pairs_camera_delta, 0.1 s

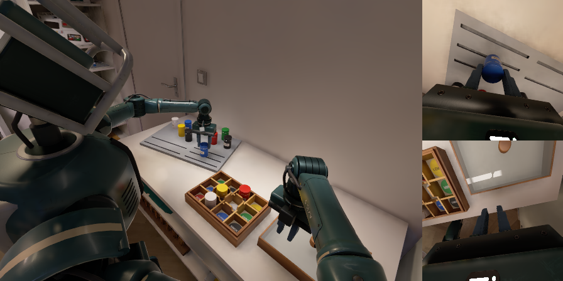R 197 241 543, -2 85 53, 70 39 -60, 20. L -35 24 1049, -2 85 53, -95 -18 25, 43. Base. Camera 1500, 2 -85 -53

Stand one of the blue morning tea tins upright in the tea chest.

R: position x=+0 y=+0 z=+0 rotation rx=+0.0 ry=+0.1 rz=-0.1 | L: position x=+5 y=-5 z=-33 rotation rx=+0.1 ry=+0.0 rz=+0.0 grip=-9 | base forward=+0 left=+0 turn_left=+0.0
